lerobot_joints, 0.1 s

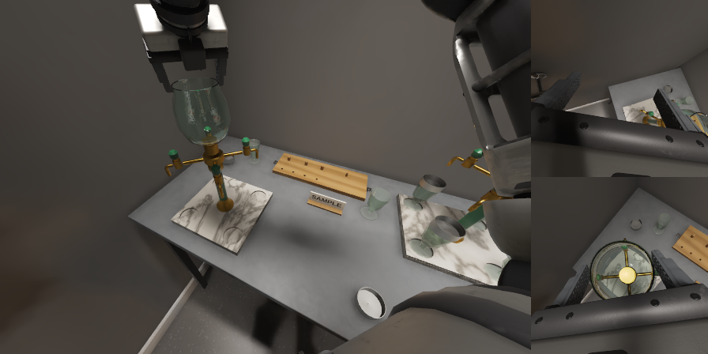R joints 127 19 -102 91 90 -76 68, 531 -30 410, 61 4 -79, 8 -100 0, 91. L joints 150 41 -107 96 94 -92 65, 473 235 546, 67 21 -71, 29 -96 0, 110. Torso joints 481. Base. Head -20 43. Camera 118 -28 509, 69 -25 -68, -35 -94 0
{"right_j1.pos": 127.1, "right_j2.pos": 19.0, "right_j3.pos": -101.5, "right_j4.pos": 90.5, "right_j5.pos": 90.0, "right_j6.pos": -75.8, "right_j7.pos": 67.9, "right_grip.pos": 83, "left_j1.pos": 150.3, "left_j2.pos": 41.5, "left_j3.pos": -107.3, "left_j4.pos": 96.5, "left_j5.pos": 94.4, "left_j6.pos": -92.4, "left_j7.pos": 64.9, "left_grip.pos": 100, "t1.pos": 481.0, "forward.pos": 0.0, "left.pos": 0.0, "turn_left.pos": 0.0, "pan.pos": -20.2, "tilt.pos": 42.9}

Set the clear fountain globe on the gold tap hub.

{"right_j1.pos": 127.9, "right_j2.pos": 15.5, "right_j3.pos": -102.7, "right_j4.pos": 87.8, "right_j5.pos": 90.3, "right_j6.pos": -80.2, "right_j7.pos": 75.3, "right_grip.pos": 75, "left_j1.pos": 150.3, "left_j2.pos": 41.4, "left_j3.pos": -107.3, "left_j4.pos": 96.5, "left_j5.pos": 94.5, "left_j6.pos": -92.4, "left_j7.pos": 64.9, "left_grip.pos": 100, "t1.pos": 480.9, "forward.pos": 0.0, "left.pos": 0.0, "turn_left.pos": 0.0, "pan.pos": -20.2, "tilt.pos": 42.9}
